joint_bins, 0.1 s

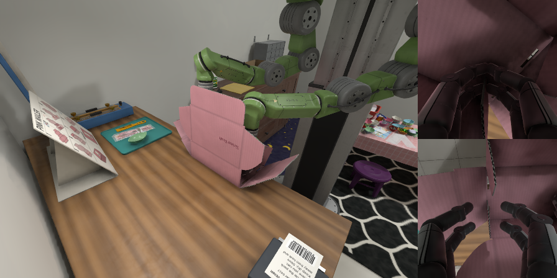R joints 25 -23 84 50 57 -137 -60, 478 -355 902, 8 5 -100, 3 100 5, 41, tips 19 -29 147, 18 28 146, -18 29 147, -18 -29 147. L joints -40 11 52 29 28 -105 12, 511 -130 798, 11 0 -99, -47 88 -5, 0, tips 18 4 144, 18 -5 145, -18 -8 144, -18 4 143. Torso joints 700. Base. Camera 989 162 1287, -60 -59 -54, -69 72 -1

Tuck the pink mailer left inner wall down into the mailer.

128 128 127 128 127 129 127 84 128 128 128 128 128 128 128 128 128 128 130 128 128 128 128 128 128 128 128 0 128 128 128 128 128 128 128 128 128 128 128 128 128 128 128 128
